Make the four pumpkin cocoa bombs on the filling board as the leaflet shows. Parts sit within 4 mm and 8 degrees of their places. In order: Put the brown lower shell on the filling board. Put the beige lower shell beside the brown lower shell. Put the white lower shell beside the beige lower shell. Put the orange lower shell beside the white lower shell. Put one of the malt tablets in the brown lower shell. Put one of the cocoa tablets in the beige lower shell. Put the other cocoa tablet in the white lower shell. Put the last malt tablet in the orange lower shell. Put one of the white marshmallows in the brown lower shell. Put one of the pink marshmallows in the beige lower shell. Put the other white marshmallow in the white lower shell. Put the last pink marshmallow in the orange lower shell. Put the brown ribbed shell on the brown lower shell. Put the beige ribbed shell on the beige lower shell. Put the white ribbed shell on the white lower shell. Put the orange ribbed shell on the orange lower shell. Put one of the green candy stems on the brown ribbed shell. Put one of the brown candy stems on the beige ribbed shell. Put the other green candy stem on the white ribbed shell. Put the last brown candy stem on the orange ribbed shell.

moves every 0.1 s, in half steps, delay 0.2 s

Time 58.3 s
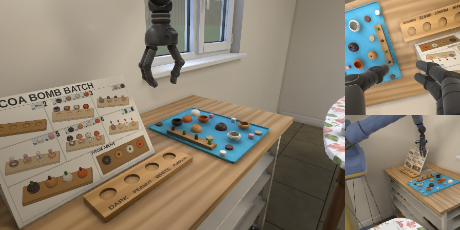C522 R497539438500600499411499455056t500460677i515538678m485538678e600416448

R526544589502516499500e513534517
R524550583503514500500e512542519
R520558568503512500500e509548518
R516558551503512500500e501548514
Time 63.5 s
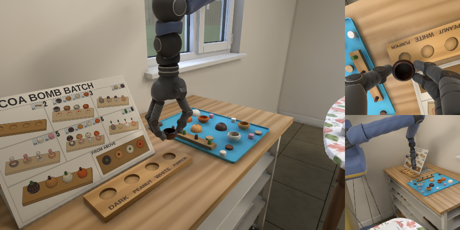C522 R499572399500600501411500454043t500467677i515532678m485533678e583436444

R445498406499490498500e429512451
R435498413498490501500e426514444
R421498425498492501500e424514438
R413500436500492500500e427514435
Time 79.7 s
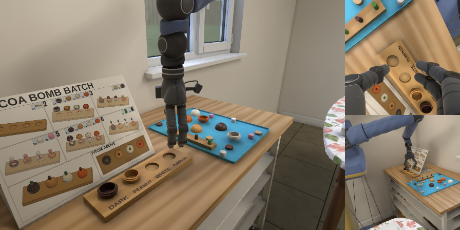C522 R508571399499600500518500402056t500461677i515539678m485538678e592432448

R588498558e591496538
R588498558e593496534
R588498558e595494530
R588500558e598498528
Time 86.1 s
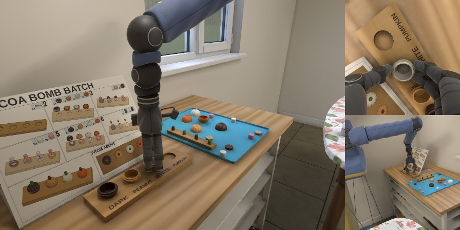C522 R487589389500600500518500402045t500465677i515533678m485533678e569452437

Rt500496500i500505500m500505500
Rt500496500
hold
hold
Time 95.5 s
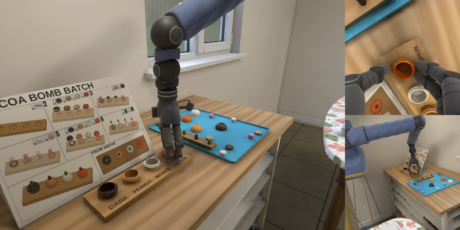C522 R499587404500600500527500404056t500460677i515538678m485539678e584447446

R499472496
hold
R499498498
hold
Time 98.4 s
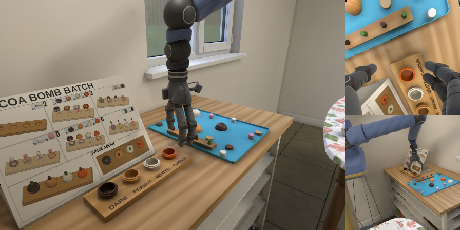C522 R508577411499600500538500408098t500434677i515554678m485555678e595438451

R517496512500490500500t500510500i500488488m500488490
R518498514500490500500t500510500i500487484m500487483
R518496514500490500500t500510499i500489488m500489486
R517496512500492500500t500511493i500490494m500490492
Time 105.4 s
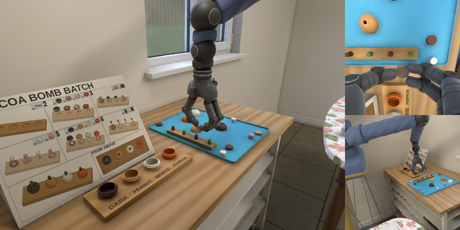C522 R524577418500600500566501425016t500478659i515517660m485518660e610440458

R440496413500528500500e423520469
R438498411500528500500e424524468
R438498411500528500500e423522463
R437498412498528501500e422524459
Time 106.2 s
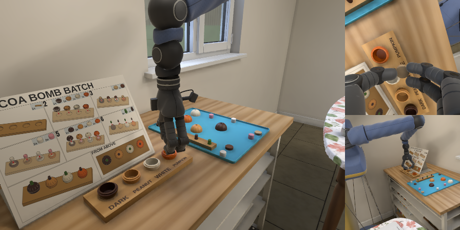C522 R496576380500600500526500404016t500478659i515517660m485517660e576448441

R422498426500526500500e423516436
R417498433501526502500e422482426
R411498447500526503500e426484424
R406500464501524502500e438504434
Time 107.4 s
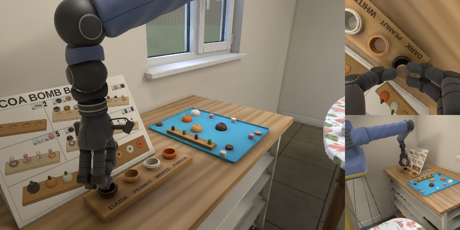C522 R460583360500600500493500400016t500478659i515517660m485517660e545455412

R500498500
hold
R502504499
R502512499
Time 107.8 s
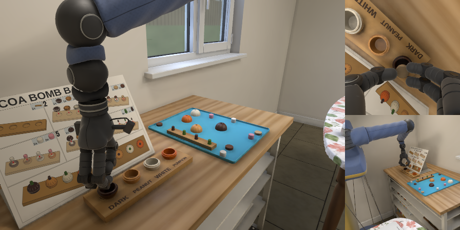C522 R460583360500600500493500400016t500478659i515517660m485517660e545455412

R502520499
R502522499
R502520499
R502514499
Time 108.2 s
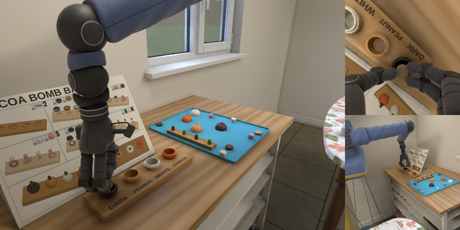C522 R460587360500600500493500400016t500478659i515517660m485517660e545458412

R502508496t500501499i500499500m500499500
Rt500499500i500499500m500499500
R502498499t500498500i500502500m500502500
Rt500497500i500503500m500503500
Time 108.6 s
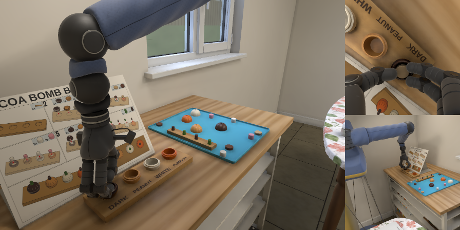C522 R460590360500600500493500400016t500478659i515516661m485517660e545460412

Rt500496500i500507500m500506500
Rt500498500
hold
hold
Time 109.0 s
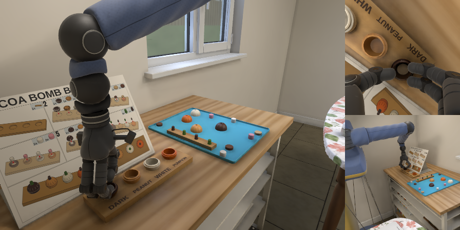C522 R460590360500600500493500400025t500474659i515522661m485522660e545460412

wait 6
R502498499
hold
hold
R507484502
R517468509
R541464524500498500500e530466535
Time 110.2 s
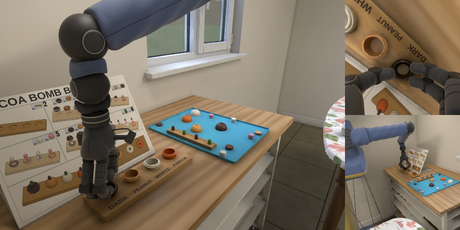C522 R461588361500600500493500400026t500474659i515523661m485523660e545459412

R566470540500496500500e547466554
R582476550499494498500
R587484554499494498500
R589492555499492498500
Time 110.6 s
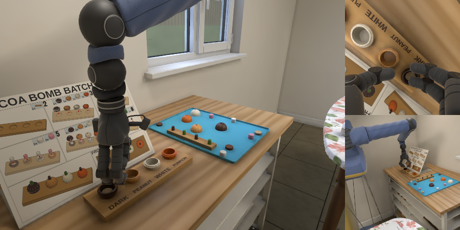C522 R473582368500600500495500400026t500475659i515523661m485523660e555452423

R589494555499492498500
R589496555500492497500e571484559
R589496553500494497500e573482555
R587496554500492500500e576488552
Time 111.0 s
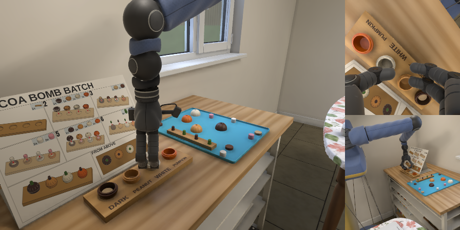C522 R495581382500600500502500400026t500475659i515523661m485523660e571449438

R590500554499492498500e580494551
R587496554500492497500e580490547
R587500554500492497500e583492545
R587498554500492500500e589488543
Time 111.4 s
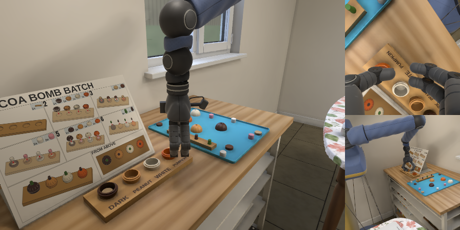C522 R512581393500600500507500400026t500475659i515523661m485523660e589446449

R587498554500492500500
R587498554500494497500
R587500554500494497500
R587502554500492500500e596494529
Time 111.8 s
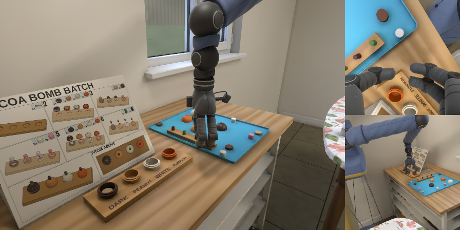C522 R533581406500600500513500401026t500475659i515523661m485523660e609443458

R586506552500492500500
R577510547
R566516540500496497500
R541522524
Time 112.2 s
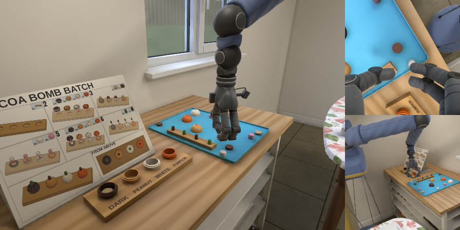C522 R551583418499600500518500402026t500475659i515523661m485523660e629443464

R516524508
R503516500e498508501
hold
R499496496
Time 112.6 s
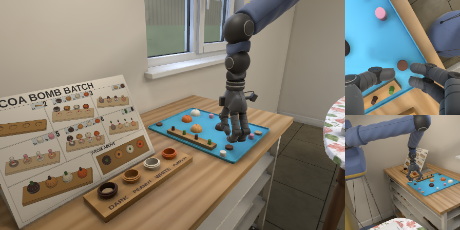C522 R554588420500600500519500402026t500475659i515523661m485523660e634445465

hold
hold
hold
R498496497
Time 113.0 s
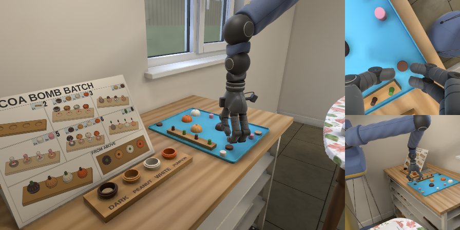C522 R555588420500600500519500402026t500475659i515523661m485523660e634445465

R495496496
hold
hold
hold
R502510499
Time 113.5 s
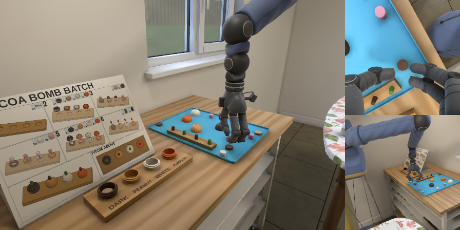C522 R554588420500600500519500402026t500475659i515523661m485523660e633445465

R502522499
R500530497
R499532498
R499526498
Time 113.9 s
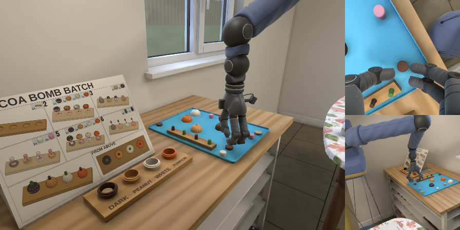C522 R554592420500600500519500402026t500475659i515523661m485523660e633448465

R500516497
R502506496
hold
hold
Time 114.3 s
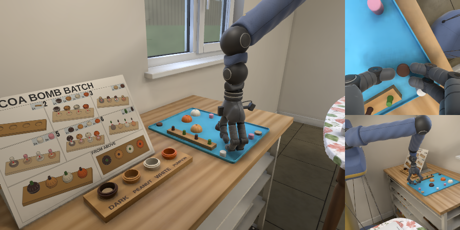C522 R554596420500600500519500402026t500475659i515523661m485523660e632452465

Rt500508500i500494500m500495500
R499498498
Rm500495500
Rt500503500i500494500m500495500
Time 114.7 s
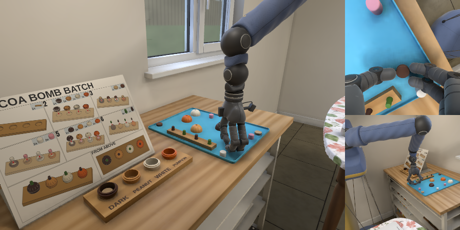C522 R554596420500600500519500402018t500480659i515520661m485520660e632452465

Rt500499499i500498499m500499499
hold
Rt500500498
Rt500502499i500499499m500499500
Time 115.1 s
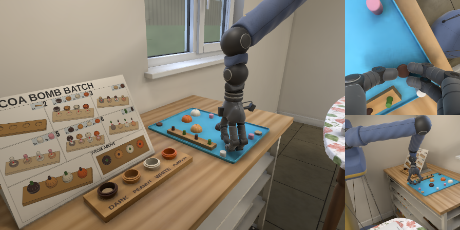C522 R554596420500600500519500402017t500479659i515518661m485519660e632452465

R500498497
hold
hold
Rm500498499
R500496497
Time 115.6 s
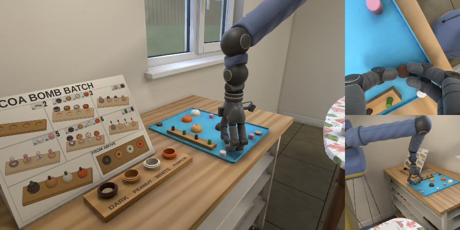C522 R554596420500600500519500402016t500480659i515518660m485519660e632452466

R498480497
R494460495e500474497
R482438483500502500500e489460493
R465426471e477456490
R444432457500502500500e453464486
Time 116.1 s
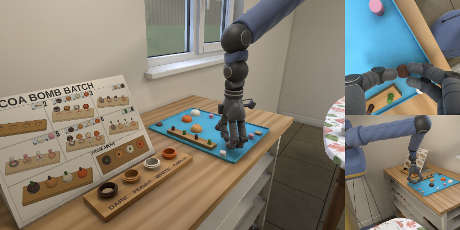C522 R553591420500600500518500402016t500480659i515518660m485519660e632446465

R428448447e428474480
R419466439500502500500e414486473
R415480437500504500500e408498470
R413488436500504500500e407506468
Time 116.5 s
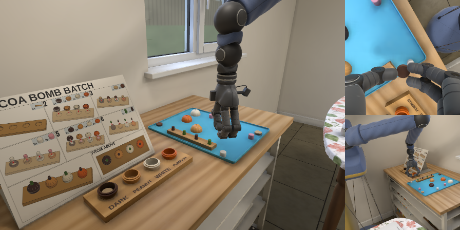C522 R541578410500600500517500401016t500480659i515518660m485519660e617439460

R413494436e407510466
R414498435500502500500e411514463
R412498436500504500500e412516459
R411498440501504502500e416514457
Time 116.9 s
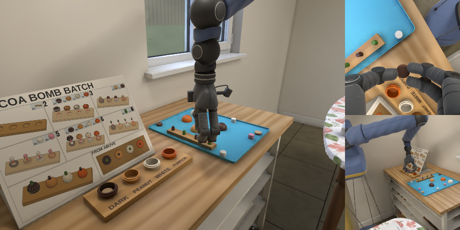C522 R522577397501600500515500401016t500480659i515518660m485519660e596440452

R410498443e419514454
R407498446501502502500e422512452
R405498450e425512449
R401498458501504502500e424516445
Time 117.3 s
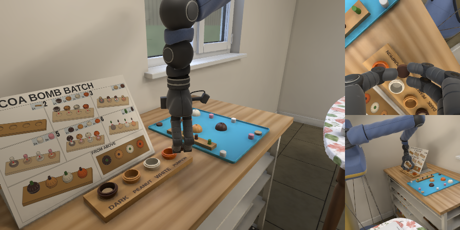C522 R503577385501600500513500401016t500480659i515518660m485519660e577443441

R402500465e429520444
R410510472e437524448
R426520476500502503500e451524457
R455524487e468526472
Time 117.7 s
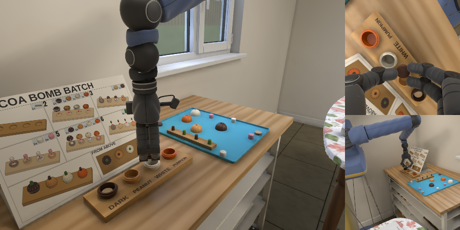C522 R482577376501600500510500401016t500480659i515518660m485519660e561446429

R484526495
R499516498
hold
R502498499
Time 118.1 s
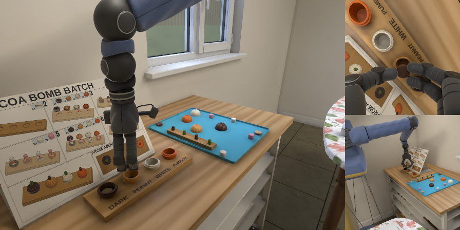C522 R473583374500600500509500400016t500480659i515518660m485519660e557450425

hold
hold
hold
R503498500
hold
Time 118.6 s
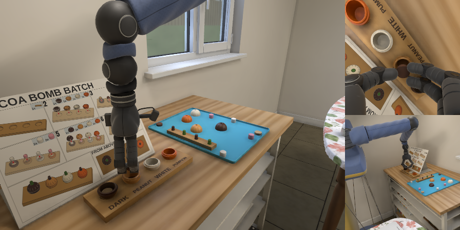C522 R473583374500600500510500400016t500480659i515518660m485519660e557450425

hold
hold
R500508497
R499518498
R500524500
